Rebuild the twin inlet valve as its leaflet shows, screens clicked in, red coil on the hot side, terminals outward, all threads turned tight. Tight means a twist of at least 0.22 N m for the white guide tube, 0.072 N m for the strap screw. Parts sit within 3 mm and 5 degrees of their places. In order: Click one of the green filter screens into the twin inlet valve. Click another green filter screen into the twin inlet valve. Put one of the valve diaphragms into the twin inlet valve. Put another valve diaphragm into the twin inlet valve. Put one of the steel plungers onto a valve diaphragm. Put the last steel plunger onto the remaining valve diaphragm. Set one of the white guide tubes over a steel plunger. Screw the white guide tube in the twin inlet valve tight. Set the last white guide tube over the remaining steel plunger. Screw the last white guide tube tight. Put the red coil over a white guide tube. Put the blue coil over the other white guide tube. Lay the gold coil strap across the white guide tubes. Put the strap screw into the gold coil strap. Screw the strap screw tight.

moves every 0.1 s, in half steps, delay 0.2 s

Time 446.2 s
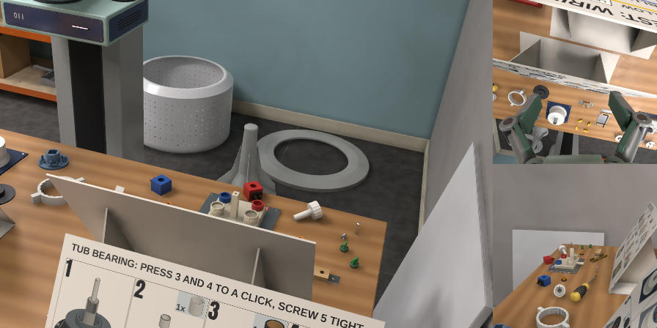C530 R326611472505600495400505504096e328559499

hold
B500504500
B500513500
B500527500
B500540501
B500552501
B501560501
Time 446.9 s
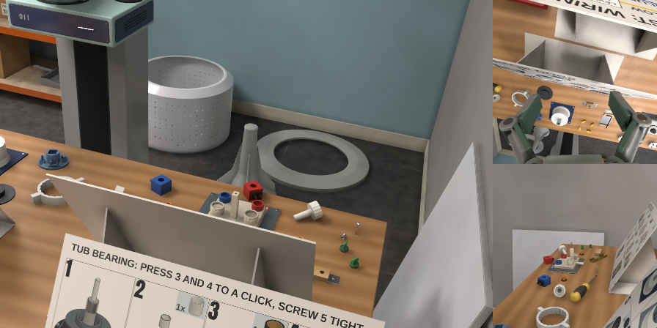C530 R335611470505600495400505504096e337559497

B501565501
B500566501
B500564501
B501560501
B501552501
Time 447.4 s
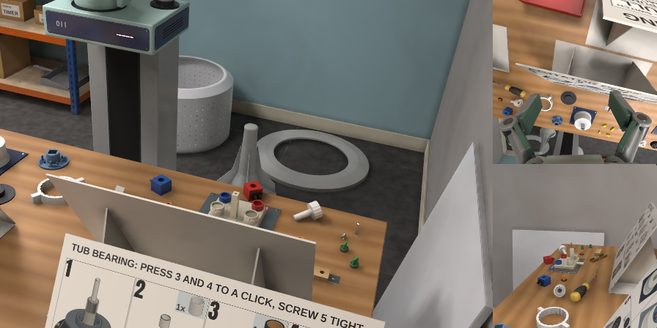C530 R368611460505600495400505503096e369559487

B500542501
B500530501
B501517500
hold
hold
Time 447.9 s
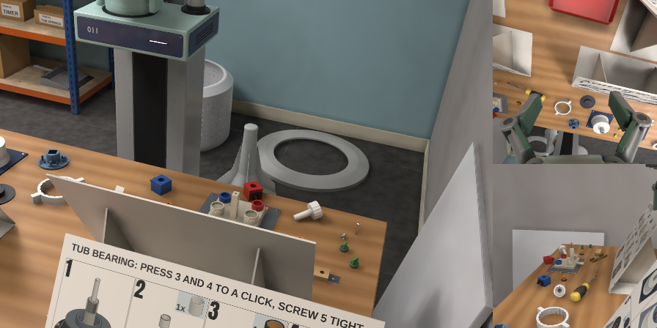C530 R388611454504600495400505503096e389559481

hold
hold
hold
hold
R520494503501492499500
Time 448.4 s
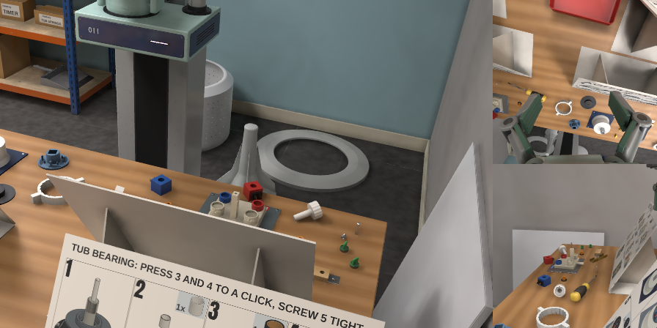C530 R387611454505600495400505503096e389559481

R544492504503484497500
R579494509504472496500
R606504510506462494500
R624514512504454493500
R634520513506452492500
R639522515504450490500
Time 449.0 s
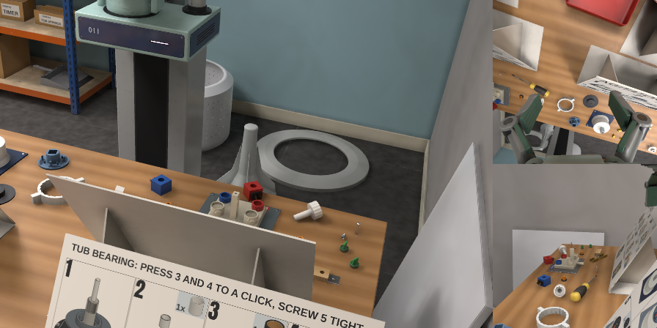C530 R399610455508600498401507488096e400559481

R639522515504450490460
R640524513503450489460
R640524513503450489460
R640524513503450486460
R639524515503450486462
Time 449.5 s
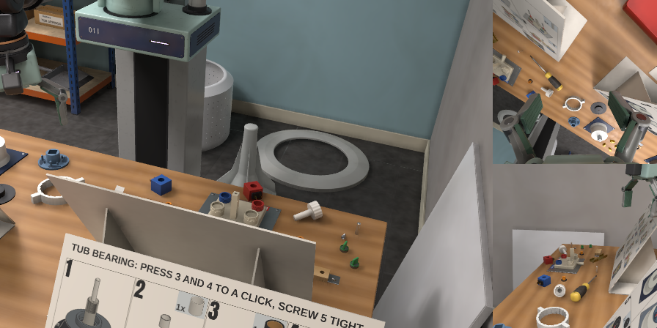C530 R427615458513599504412514455080e422563480

R639524515501450484500
R639524515500450486500
R639524515499450484500
R639524515499452484500
R640524513499452482500
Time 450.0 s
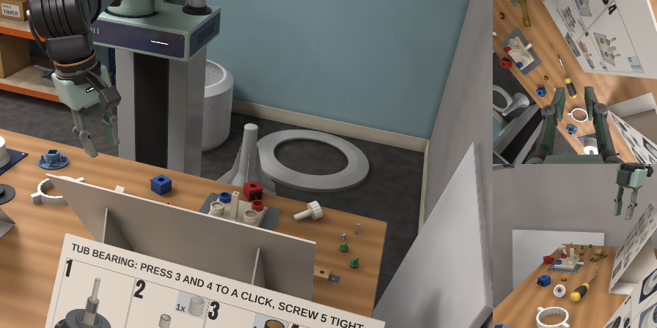C530 R452619460519598511431521431030e439567479

R639524512499452482500
R639522512497452480500
R639522515496452482500
R639522515496452482500
R639524515494452480500
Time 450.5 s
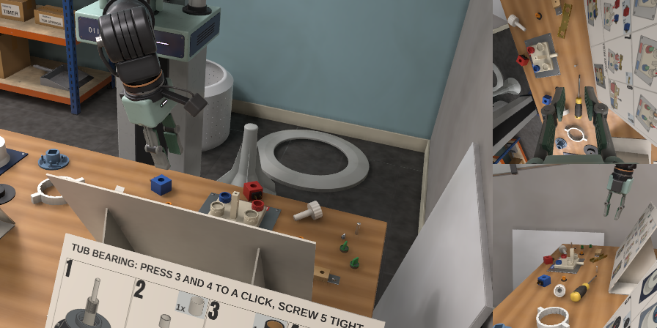C530 R482624463526595518464527411030e465573478

R640524513496452479500
R639524515494454477500
R639524515494454477500
R639524515493454476500
R639524515492454477500
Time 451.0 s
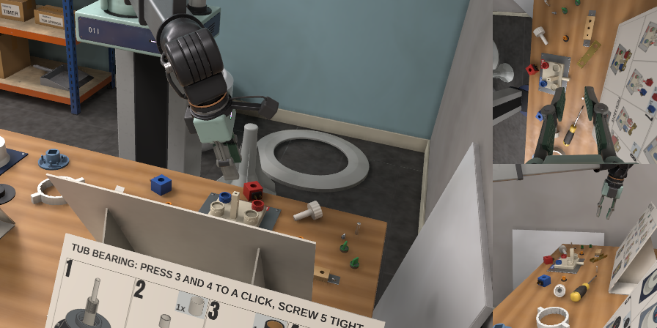C530 R510629466532592524499526403030e486579476

R637524513492456477500
R640524513490456476500
R637524513492456475500
R639528515490456473500
R636538515490458473500
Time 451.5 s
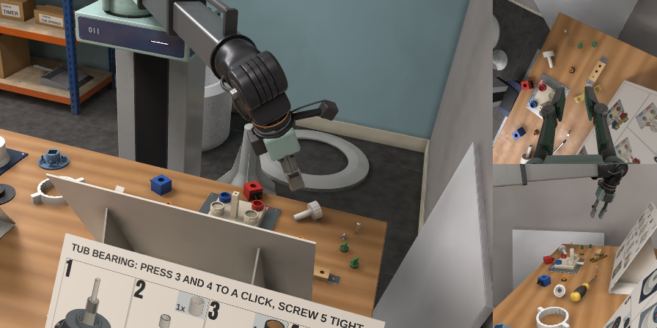C530 R534633469537588530529519406030e504584475

R627556512490462476500
R615576510492466477500
R589600507493472482500
R566616507494480486500
R538616504
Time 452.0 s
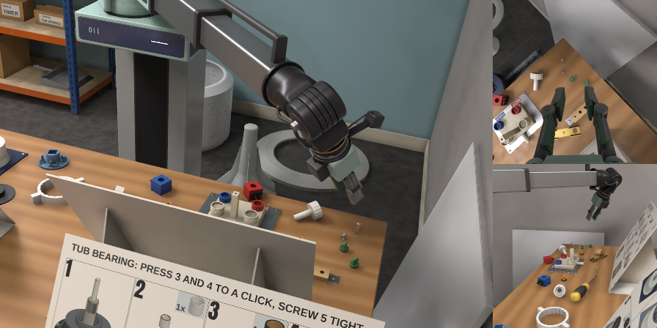C530 R561642471542584535557506418030e525594473

R520608503499494496500
R510584501
R503562500
R500536500
hold
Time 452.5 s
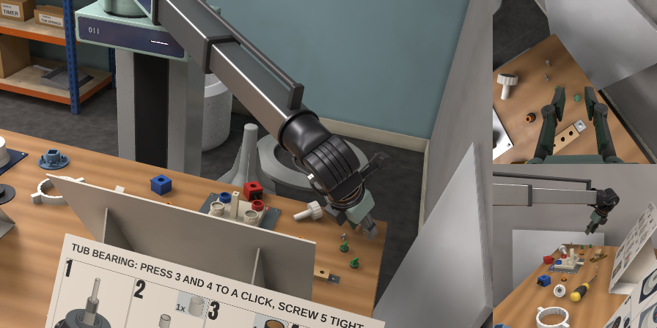C530 R570665472544581538565500424030e533617473

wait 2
R500500500
hold
R501510499
R501526496500502500500
R500542494500504500500
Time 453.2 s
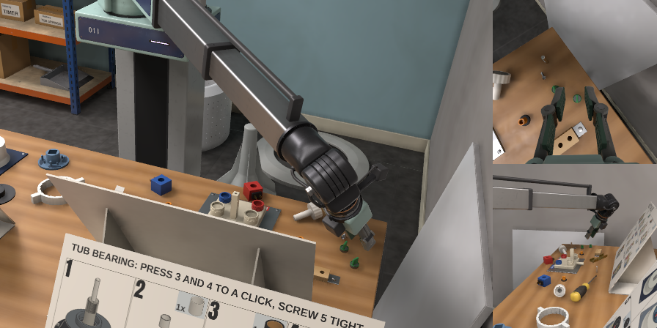C530 R570668472544582538565500424030e533619473

R500552494
R499552496500504500500
R500544497
R500532497
hold
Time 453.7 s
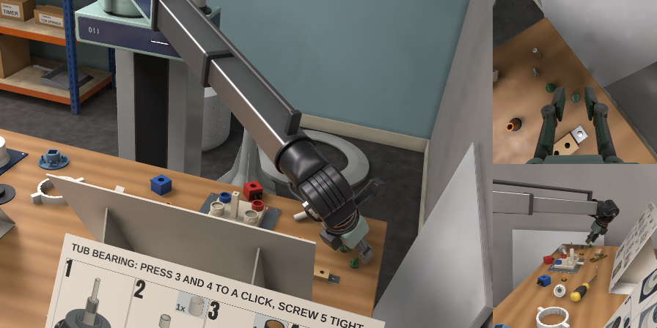C530 R570676471545582537563500422030e532626472

R500508500
hold
R499500501500500500470
hold
R500500500
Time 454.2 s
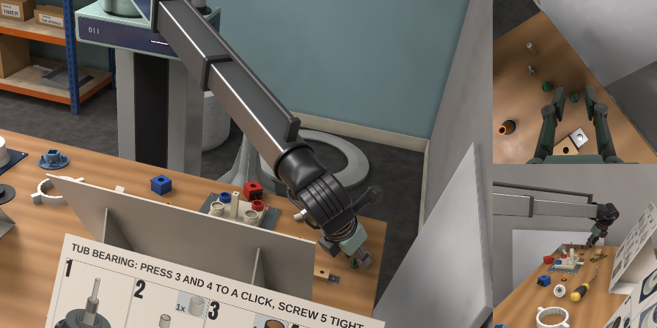C530 R570679471545582537563500422030e532629472

hold
hold
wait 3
R497480503499502501500
R489462508499506501500
R463452531496520504500
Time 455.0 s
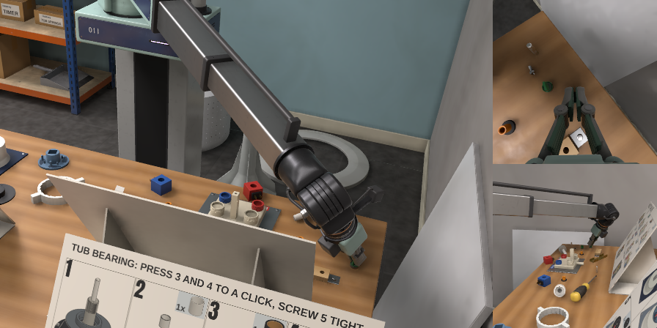C530 R570679471545582537563500422003e532629472

R433456552496536507500
R411464572494550508500
R398472579497558508500
R394478583496562507500
R392482582497562503500
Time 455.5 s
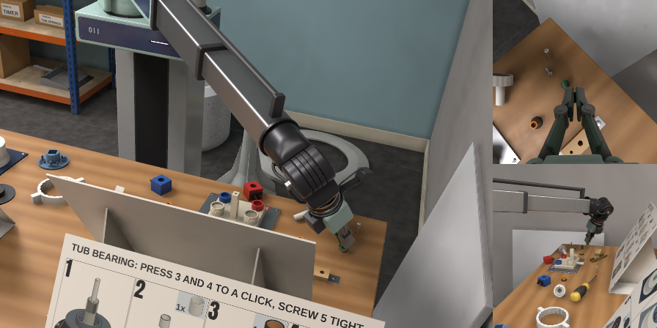C530 R560671479548584525546500411003e519620490

R394482583497562500500
R394482583499562499500
R394484583499562496500
R395484582499560493500
R405490575499554490500
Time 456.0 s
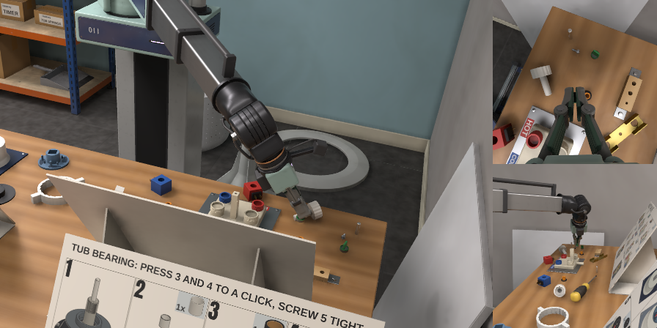C530 R540668494552585504509499400003e500616514

R419494563499546490500
R445508544499530493500
R469518525500518497500
R487520510
R497514503
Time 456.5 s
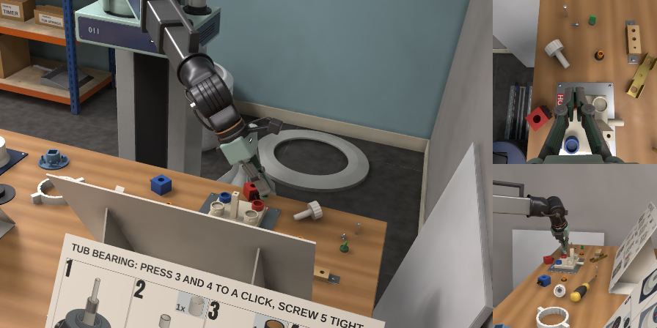C530 R521666509555582484473499404003e480617541

hold
hold
hold
R500502500
R500506500500500497500
R500512500
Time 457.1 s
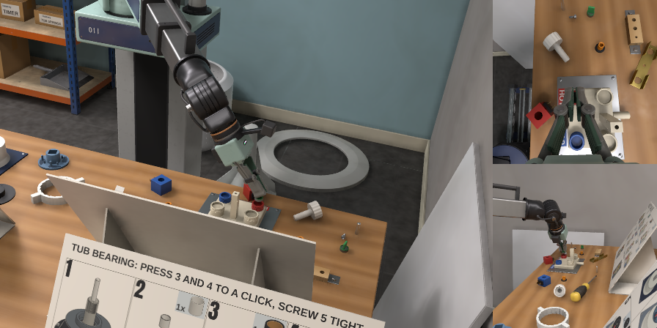C530 R521669509555582483471500404003e480618542

R500514500
R500516500
R500516500
R499516501
R499516501
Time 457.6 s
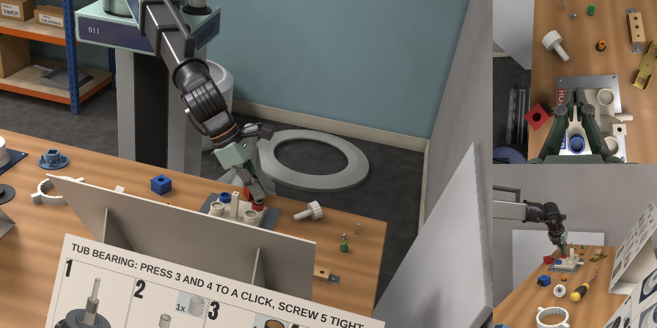C530 R521671509556581483471500404003e479620542

R500518500
R500516500
R500518500
hold
hold
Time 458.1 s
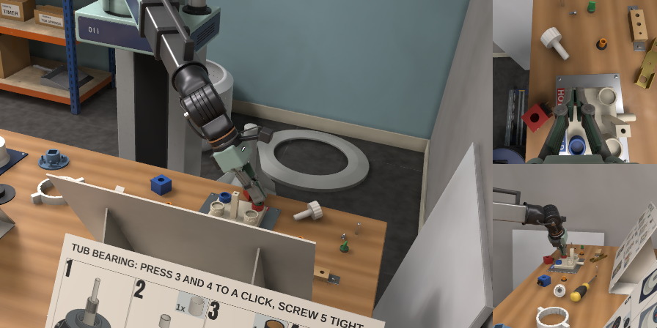C530 R520673509556581482471500404003e479622542

R501512499
R501506499
R501502499
R500500500
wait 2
R500500500500500500510
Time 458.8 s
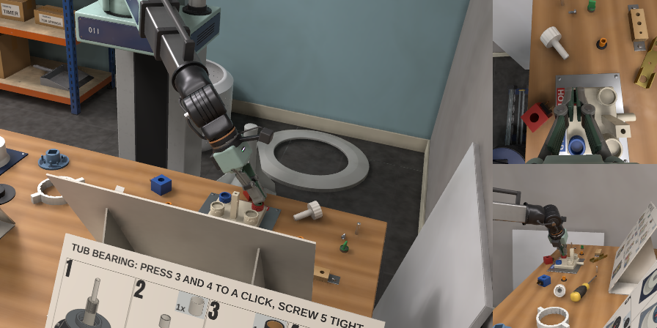C530 R521673509556581483471500404003e479622542

R500500500500500500507
hold
hold
R500490500
R500472500
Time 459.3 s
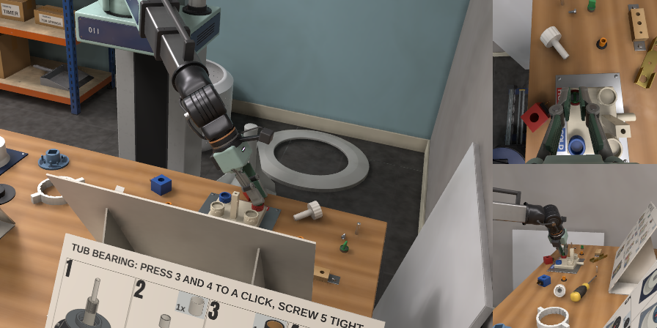C530 R521673509556581483471500404013e479622542

R513460493494492508500
R537462480479478527500
R567472465464460547500
R588484452456448561500
R596492447453438569500
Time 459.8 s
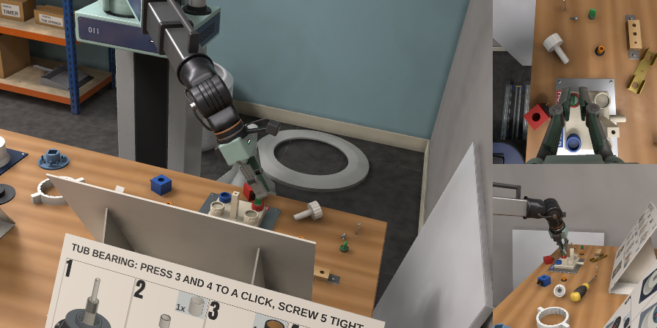C530 R525667507548585481480489403013e487615540

R599496444456434575500
R599498444461432578517
R602496444466432579500
R602496444473432580500
R601496445478432583500
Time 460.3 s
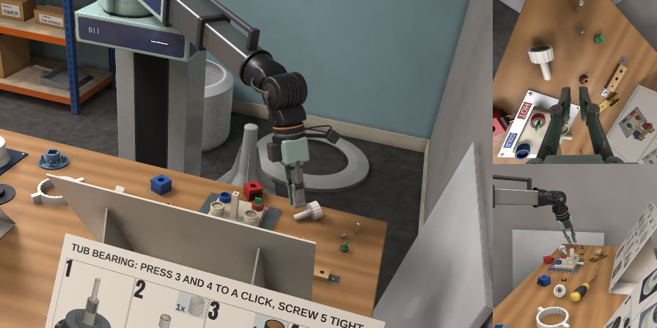C530 R544666496514594468536465413026e522610534

R595498448486438582500
R585500452490444575500
R569506462495456561500
R551514472498468544500
R531516483500480528500
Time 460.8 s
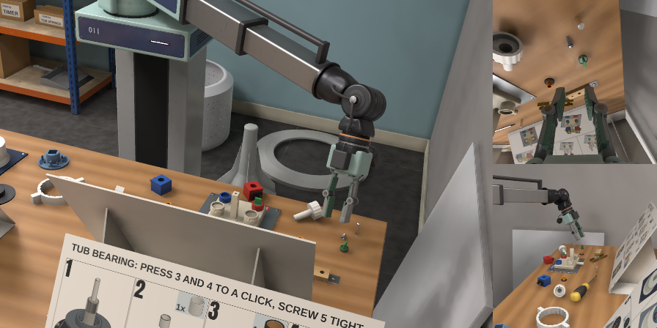C530 R561666487483589458578486439030e551612530

R517512492
hold
hold
hold
R499518499500502500500
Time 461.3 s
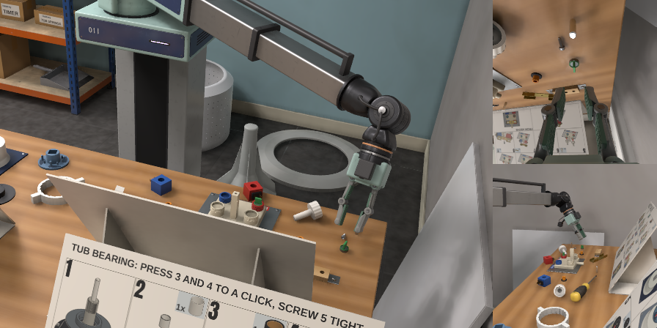C530 R567668484473585455586500449030e564617527

R500536497
R500552497
R500556497500502500500
R499550499
R500538500
R500524500
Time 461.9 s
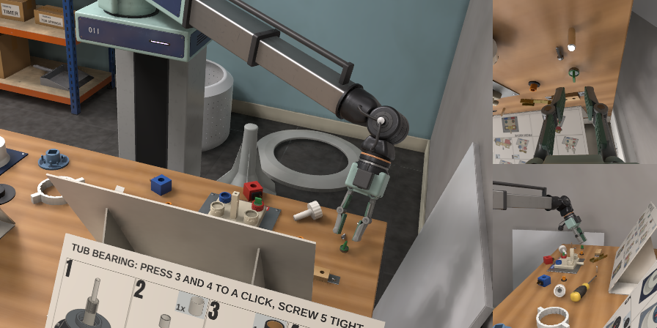C530 R567675484473585455586500448030e565623527

hold
hold
R500500500500500500470
R500500500
hold
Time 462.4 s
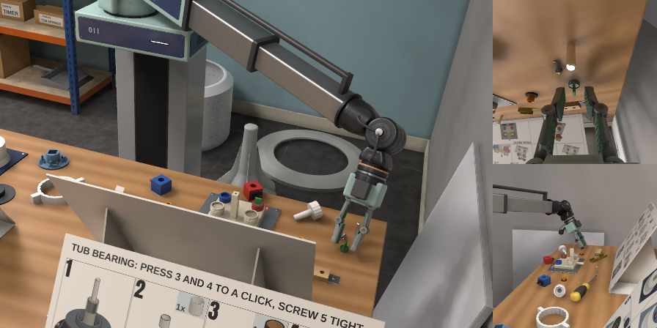C530 R567680484473585455585500448030e565627527

hold
hold
hold
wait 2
R500478500
R499454501
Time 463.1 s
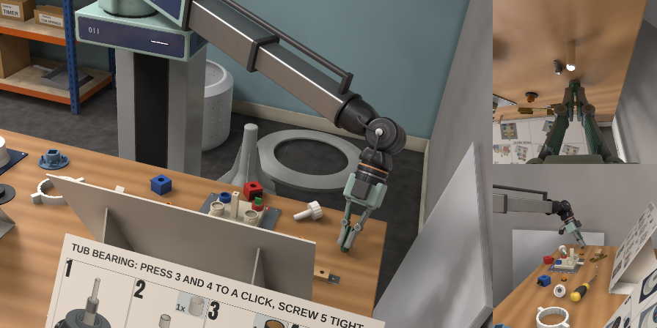C530 R567680484473585455585500448003e565627527

R490422504503494500500
R477406511508482500500
R448414524517460500500
R418438539524436499500
R395466550527416499500
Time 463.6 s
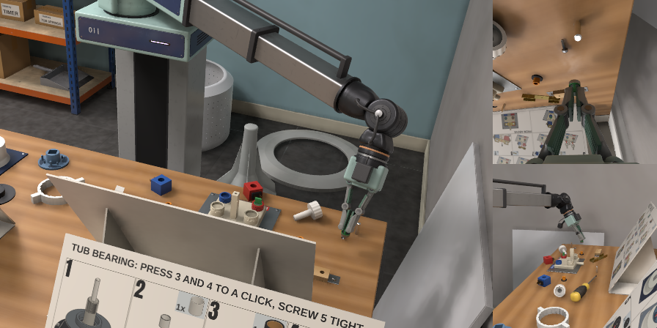C530 R564666485476587456589502455003e560614528

R384486559527406496500
R381496559523402494500
R381498559516400493500
R381500559510398490500
R381500559503396489500
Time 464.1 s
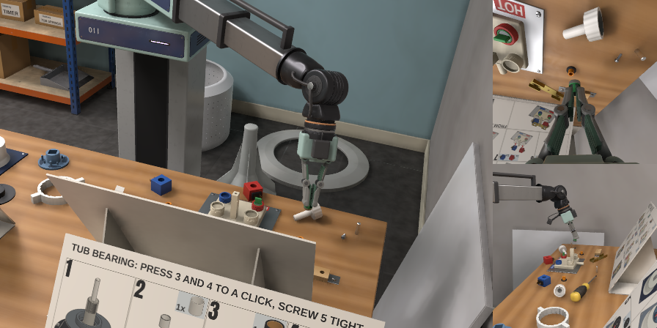C530 R541662496503594465599502515003e525607535

R378500559497398486500
R378498559492398483500
R381500559486400480500
R385504557480404480500
R402516549479420482500
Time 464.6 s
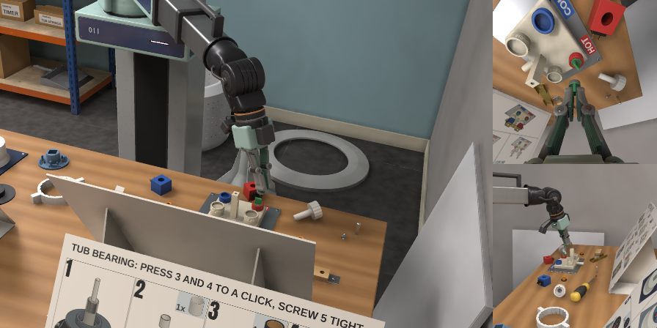C530 R517662507533591477566495575003e488608543

R423526536482438484500
R452536522487462490500
R477538511
R493526504499492499500
R499516501
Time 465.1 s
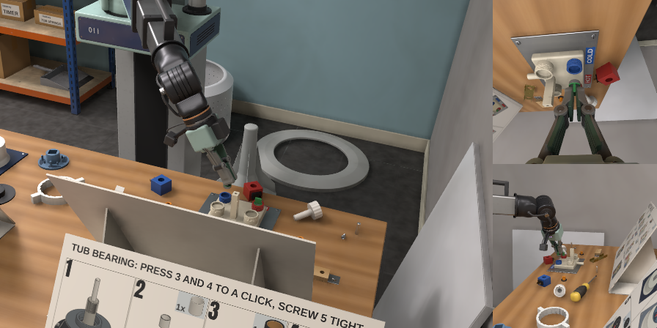C530 R503667515550585484530500595003e466615547

hold
hold
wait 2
R500504500
R500508500
R500514500
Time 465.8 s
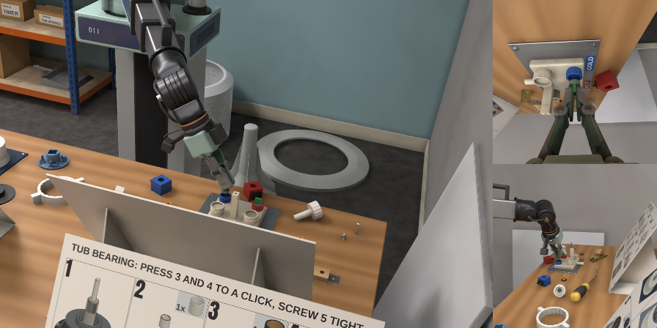C530 R503669515550585485529500596003e466616547

R499514499499500499500
R497516500
R499516501
R499516501
R499518501
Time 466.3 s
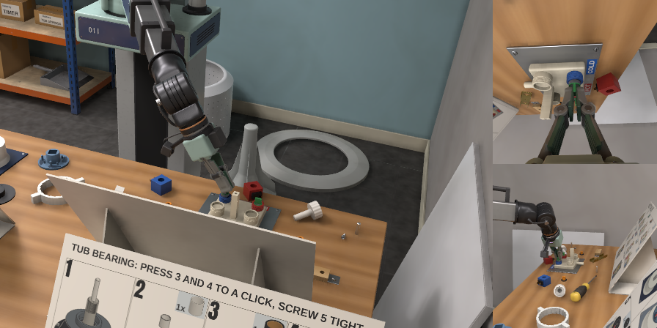C530 R503672515551584484529500596003e466619547

R499516501
R499518501
hold
hold
R499512501
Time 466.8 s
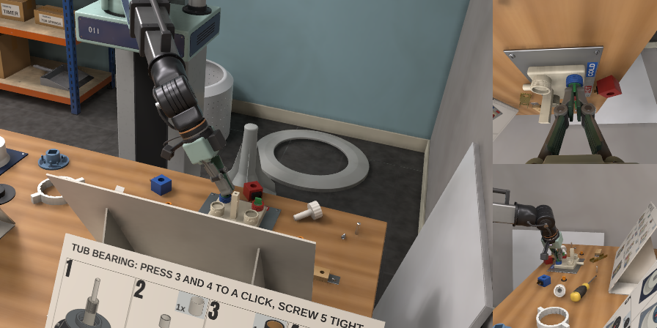C530 R503673515552584483530501596003e466620547

R499508501
R497502500
R497500500
hold
hold
R500500500500500500500
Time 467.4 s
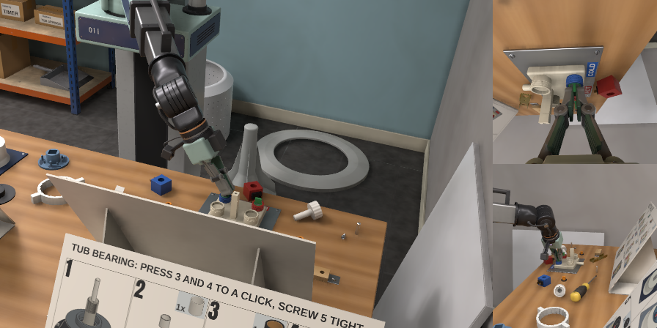C530 R503673515551584484529500596003e466620547

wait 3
R500500500500500500510
R500500500500500500507
hold
hold
R500498500
R497484500501500501500
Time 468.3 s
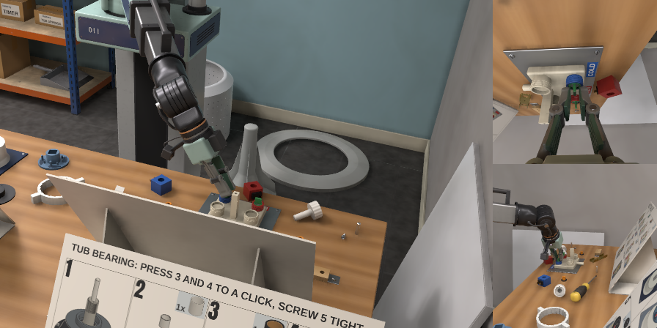C530 R503673515551584484529500596013e466620547

R496464501500498503500
R484458499486482511500
R470466496467462524500
R456480493452442537500
R449490491443430545500
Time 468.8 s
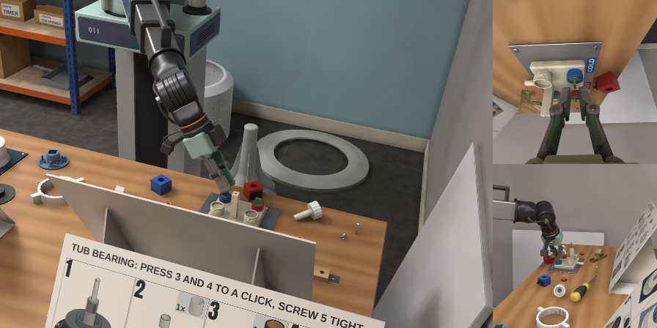C530 R502668515549585484525504597013e466615548

R446496491443424551500
R445500490443422553521
R443500488447420558500
R442500490450420561500
R442500490454420565500
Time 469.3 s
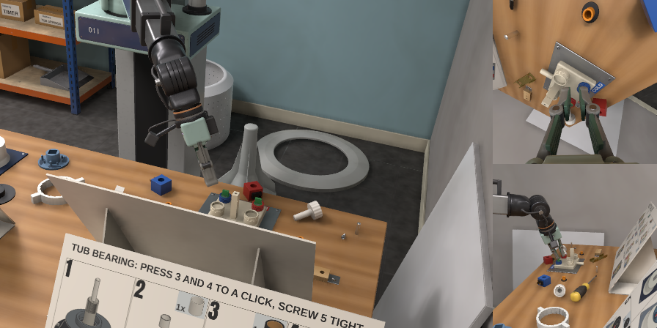C530 R492666513533590470472539587016e465612554

R443500491457420568500
R445500490462420569500
R445500490466422571500
R449502491471428568500
R455506491477438562500
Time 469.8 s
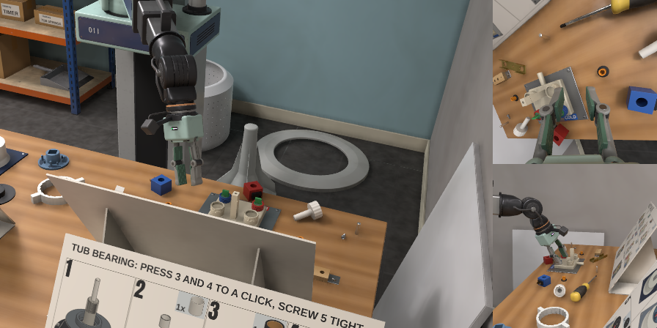C530 R480666511513588455416534543034e464612560

R466512494484454549500
R476516496490468535500
R486516497494482523500
hold
hold
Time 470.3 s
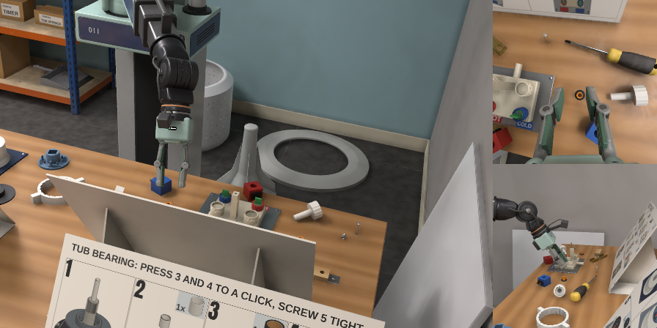C530 R473668509499584446400503505034e464616563

hold
hold
R500516500
R499532501
R499548501
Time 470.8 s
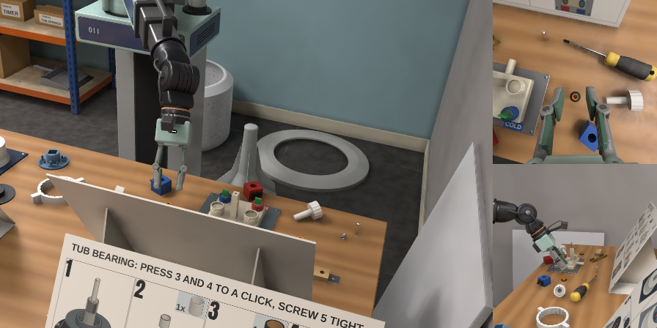C530 R472670509498584445400499503034e465617563

R499552501
R500546500
R500536500
R500522500
hold
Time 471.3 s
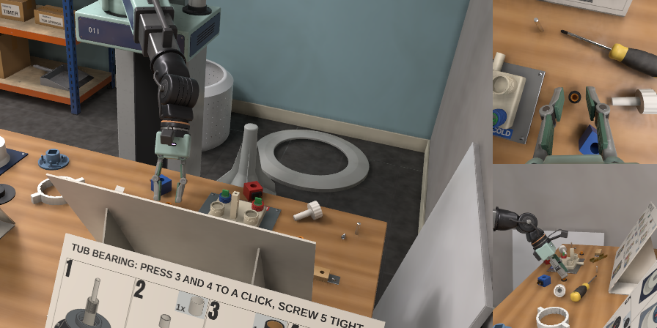C530 R472679509498584445400500503034e465625563

R500504500
R500502500500500500475
hold
hold
hold
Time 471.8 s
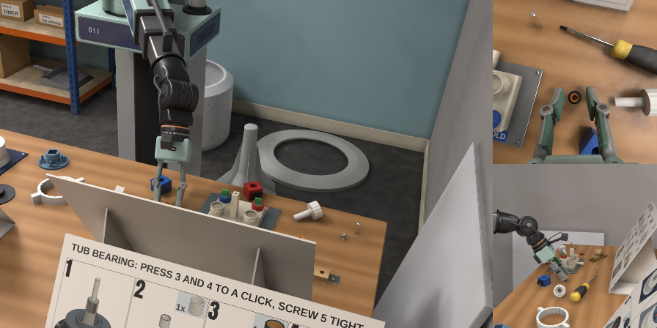C530 R472680509498583445400500503030e465626563

hold
R500500500
R500500500500500500496
hold
hold
R501478499
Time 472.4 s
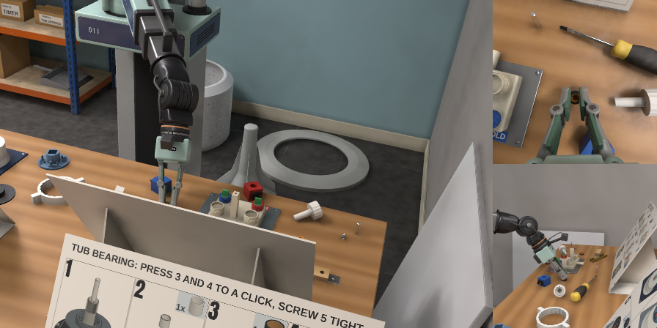C530 R472680509498583445400500503012e465626563

R508456497501498499500
R538440490501494499500
R574438483500490500500
R605446475500486500500
R618452471500484500500
R613462472499484499500
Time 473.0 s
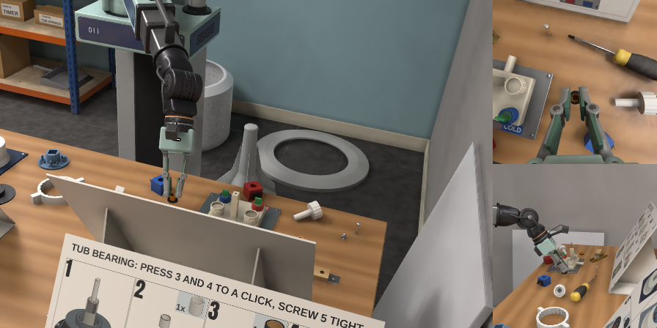C530 R476672508500584445400500501012e468619562

R598476476499486499500
R569496485499490499500
R538514490
R516518496
R504512499500498500500
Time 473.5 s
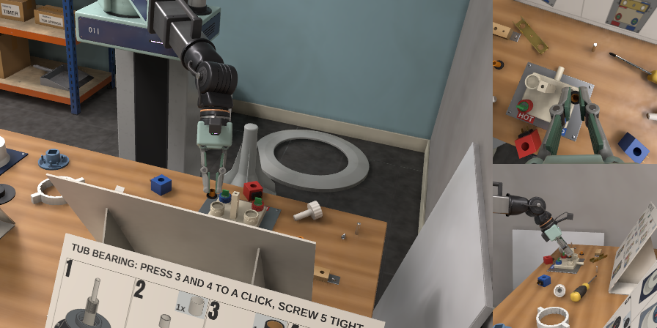C530 R498666503505583445400500491012e484615556

hold
hold
hold
R500502500
R500506500
R500512500
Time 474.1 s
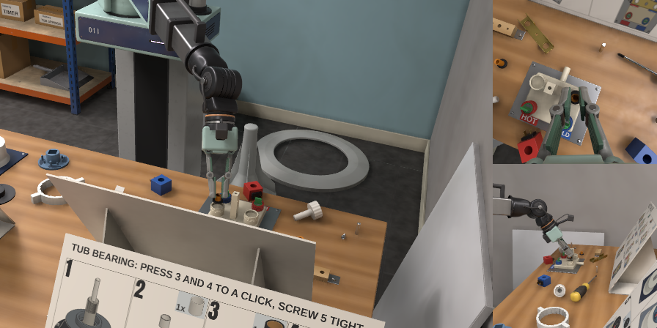C530 R499668503506583445401500490012e484616556

R500514500
R499516499
R499516499
R500514500
R500510500
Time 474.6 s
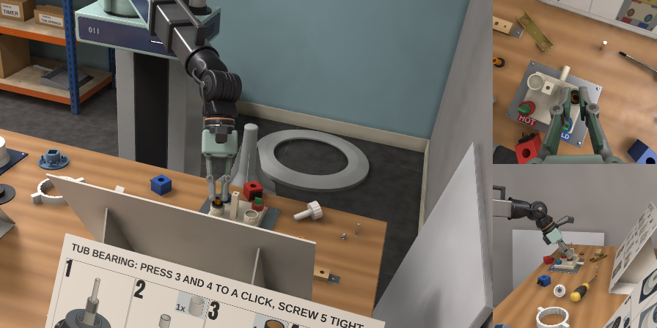C530 R499670503506583445401500490012e484618556

R500500500
hold
hold
hold
hold
